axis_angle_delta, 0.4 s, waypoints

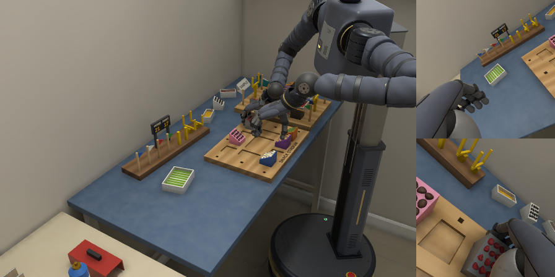R 351 -217 45, -1 -1 -100, 82 -57 0, 60, tips 15 9 124, 21 83 125, 4 84 125, -13 84 122, -27 81 109. L 381 330 323, 0 0 -100, -87 50 0, 62, tips 15 -9 124, 21 -85 125, 5 -85 125, -12 -85 122, -28 -88 109. Base. Camera 622 1395 976, -3 -85 -53, -100 6 -3

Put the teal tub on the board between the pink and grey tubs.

right position: 0.0 0.0 0.8; gripper: 6.1; thumb: 0.0 0.1 0.0; index: 0.0 0.1 0.0; middle: 0.0 0.1 0.0; ring: 0.0 0.1 0.0; little: 0.0 0.6 0.0
left position: 0.0 0.0 0.0; thumb: 0.0 0.0 0.0; index: 0.0 0.0 0.0; middle: 0.0 0.0 0.0; ring: 0.0 0.0 0.0; little: 0.0 0.0 0.0
base: 0.0 0.0 0.0
